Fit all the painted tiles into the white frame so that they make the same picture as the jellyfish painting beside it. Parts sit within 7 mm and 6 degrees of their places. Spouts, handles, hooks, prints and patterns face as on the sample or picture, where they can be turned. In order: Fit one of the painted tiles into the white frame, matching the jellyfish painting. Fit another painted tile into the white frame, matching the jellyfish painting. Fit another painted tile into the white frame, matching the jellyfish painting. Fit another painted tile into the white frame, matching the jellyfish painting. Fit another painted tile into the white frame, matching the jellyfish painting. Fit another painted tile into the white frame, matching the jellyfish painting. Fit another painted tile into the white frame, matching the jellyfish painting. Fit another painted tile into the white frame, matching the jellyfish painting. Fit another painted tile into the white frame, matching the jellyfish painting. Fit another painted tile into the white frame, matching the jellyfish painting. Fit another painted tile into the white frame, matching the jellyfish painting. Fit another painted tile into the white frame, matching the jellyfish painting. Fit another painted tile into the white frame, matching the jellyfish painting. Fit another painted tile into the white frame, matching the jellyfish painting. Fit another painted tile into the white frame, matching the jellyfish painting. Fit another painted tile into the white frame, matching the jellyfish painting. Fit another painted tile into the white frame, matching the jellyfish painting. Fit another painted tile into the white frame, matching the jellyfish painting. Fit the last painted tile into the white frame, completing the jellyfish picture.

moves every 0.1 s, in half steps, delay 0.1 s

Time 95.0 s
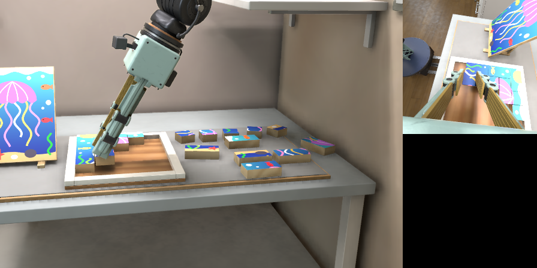C518 R449590495451587489478500598038e466421438

R496510502502502499500
R498508501502502499510
R500506500500500500505
hold
R500502500500500500500
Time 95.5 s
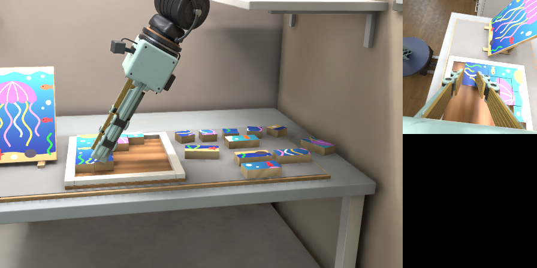C518 R448592496451587489479500598046e466423439

R500500500
hold
hold
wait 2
R500494500
R503486501500500500507
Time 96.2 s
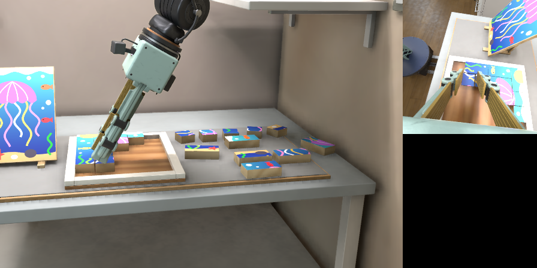C518 R448592496451587489479500598043e466423440

R513474512502500495500
R528466527502500488500
R552464554504498479500
R575468577506498472500
R588476589507496465500
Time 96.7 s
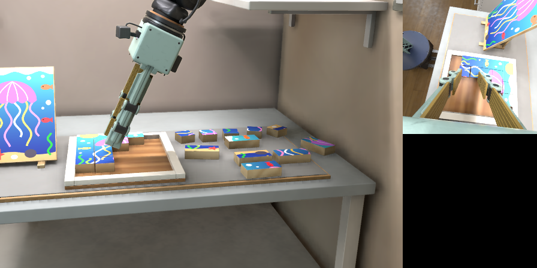C518 R456585504460591491478500598050e464419437

R592486594510496461500
R591494597511498459500
R593498596511498459500
R593502596511498459500
R593506596511498459500
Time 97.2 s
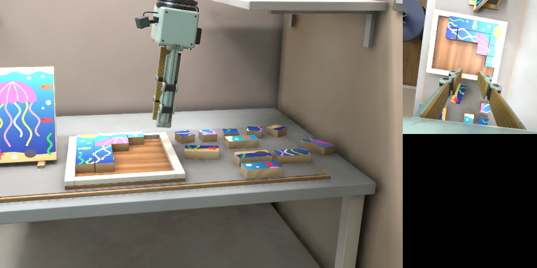C518 R480581527490599496476501597050e461423441

R591512595513498458500
R590520593514496460500
R579528582513496464500
R566534566511498469500
R538538541510498477500
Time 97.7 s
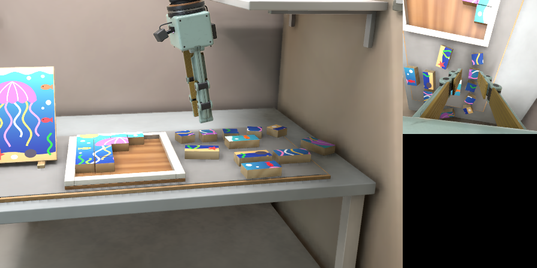C518 R502586549519598504474501596050e459436451

R516534519
R504522505
R500512500
hold
hold
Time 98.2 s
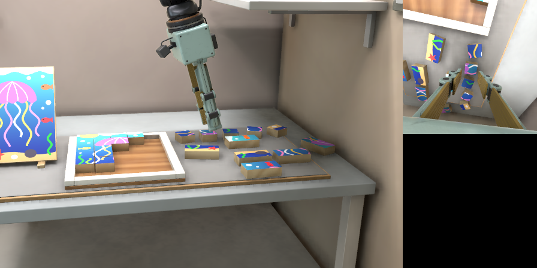C518 R506592553526596507473500596050e458442454

hold
hold
R501504502
R501508502
R500510500
R500510500
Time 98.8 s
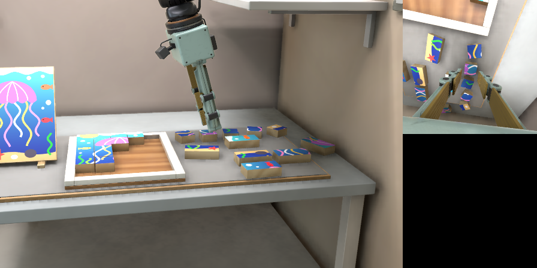C518 R506593553526596507473500596050e458442455

R500510500
R500510500
R500510500
R500508500
hold
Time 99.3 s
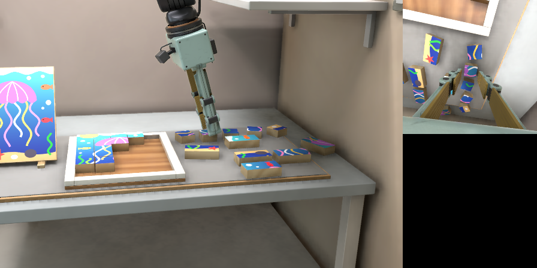C518 R506595553526596507473500596050e458444455

R500502500
R500500500500502500482
hold
hold
hold
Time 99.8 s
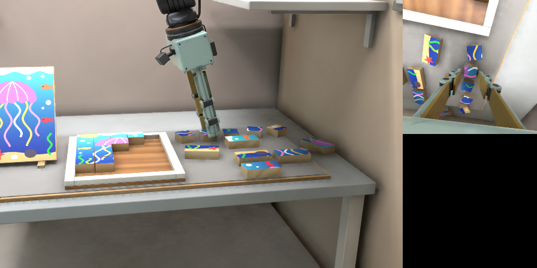C518 R506596553526596507474500597045e458444456

hold
hold
hold
R500500500500500500490
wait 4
R500494500
R500484500
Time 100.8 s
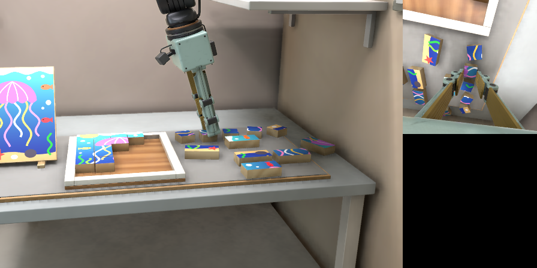C518 R506596553527596507474500597038e458444456

R498468501500498500500
R497456499500494500500
R487454488500476500500
R474458478500456500500
R464470469500442500500
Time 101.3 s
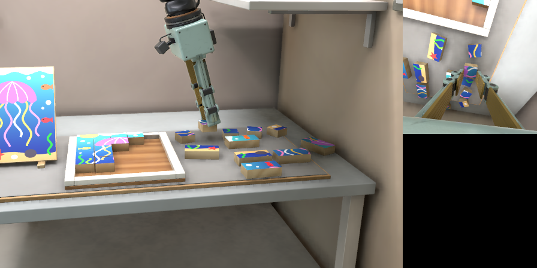C518 R505588553526596509467500594038e457438452

R461478468499436503500
R464486469497436503500
R465490471497440503500
R467492472497444503500
R468492474499446503500
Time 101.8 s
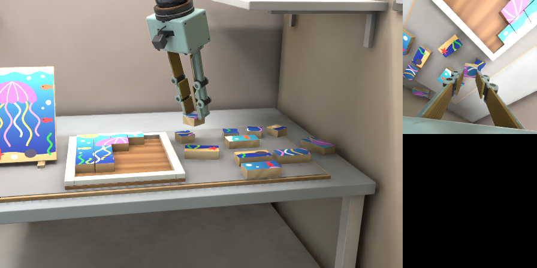C518 R495582545518596522423500563038e456422442

R471494477499446503500
R474496478499448503500
R474496478497452503500
R474496478497452503500
R472496479499450503500
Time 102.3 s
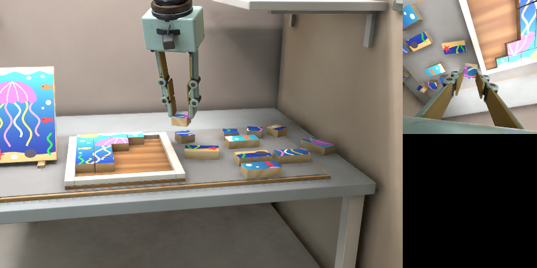C518 R487581539507596528402501521038e458416436

R472498479499448503500
R469498478499448503500
R469498478499444503500
R467498477499440503500
R464498476499436503500
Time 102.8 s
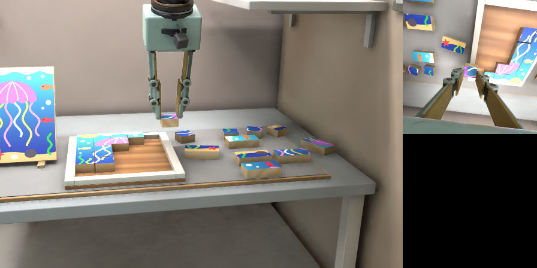C518 R480580533494596527403501475038e460413433

R462498475499434503500
R462500475498432501500
R461500473498430501500
R459502474499428503500
R457504474499428503500
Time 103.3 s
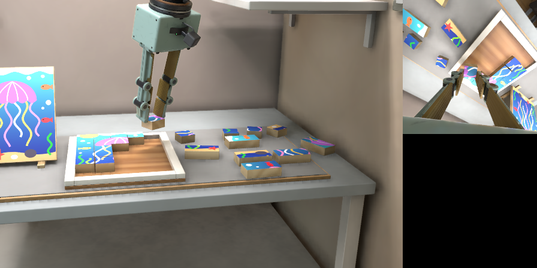C518 R470579527480596519434501425038e461413433

R457506474498428501500
R457508474498428501500
R459510474498430501500
R458516476498432501500
R463522478498442501500
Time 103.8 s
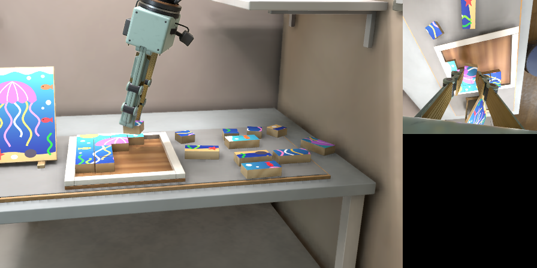C518 R459581520473596503492501400038e458416437

R477526486498464501500
R489526494498484501500
R497516499
R500508500
hold
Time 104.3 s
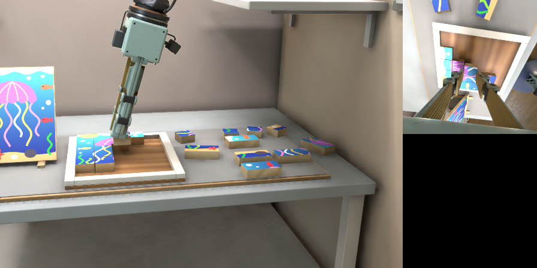C518 R454586517473596494521499402038e455421442

hold
R500502500
R500506500
R500512500
R500512500
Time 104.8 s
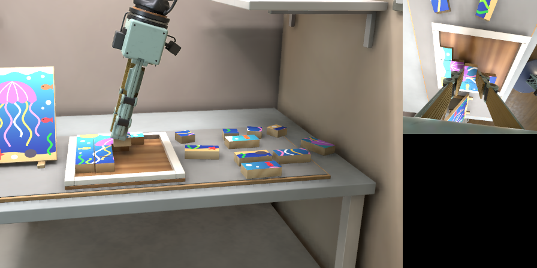C518 R454587517473596494521500402038e455422442

R501512502502500499500
R499510503
R497510503
R494510502
R494510502
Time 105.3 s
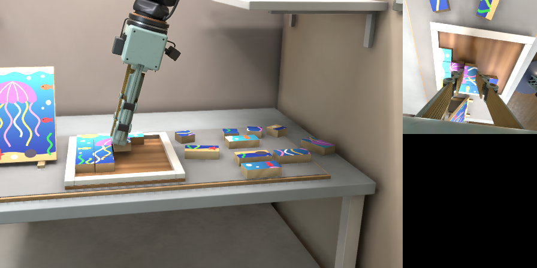C518 R454590517473596494521500402038e455423443

R498508501
R500506500501500502510
R500504500501500502505
R500504500
hold
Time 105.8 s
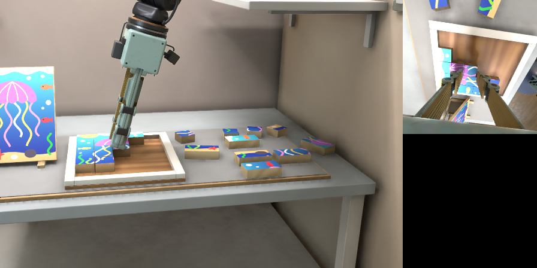C518 R453592517473596495521501402044e455425444

hold
hold
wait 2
R500494500
R503486501499500498507
R513472501500502496500
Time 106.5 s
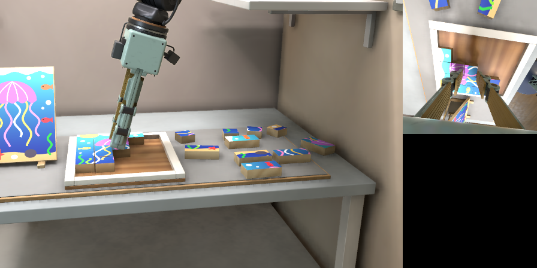C518 R453592517473596495521501402043e455424444

R531462502501504491500
R567458505504508483500
R599466509505512474500
R619478510504514468500
R624490512503514464500
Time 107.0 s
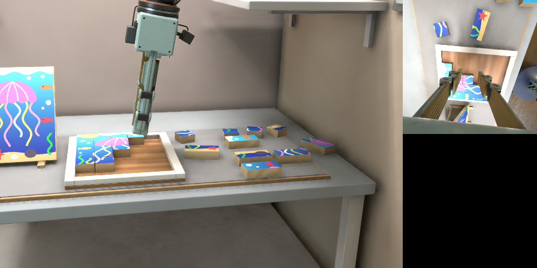C518 R472583519488599499513501401050e457417438

R625504514502514462500
R620514514503514464500
R601530510502512467500
R578540507500510474500
R543540506501506482500
